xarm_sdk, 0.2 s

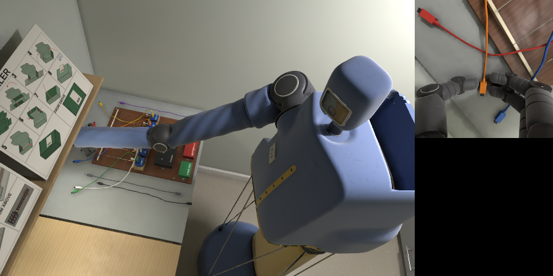R 921 -451 4, -10 -7 -99, -64 77 0, 19, tips 0 -22 158, 15 20 160, -15 20 160. Base. Camera 511 478 1557, -13 -54 -83, -99 5 12
arm.set_servo_cartesian([920.5, -450.8, 4.4, 179.8, -7.0, -140.3])
arm.set_gripper_position(108)
arm.move_thumb(0.0, -21.5, 158.2)
arm.move_index(15.2, 20.2, 159.8)
arm.move_middle(-15.2, 20.5, 159.7)
base.move(0.0, 0.0, 0.0)

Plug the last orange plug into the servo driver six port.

arm.set_servo_cartesian([921.3, -450.0, 4.8, 180.2, -6.4, -137.3])
arm.set_gripper_position(109)
arm.move_thumb(0.0, -22.0, 158.6)
arm.move_index(15.2, 20.3, 159.9)
arm.move_middle(-15.2, 20.5, 159.9)
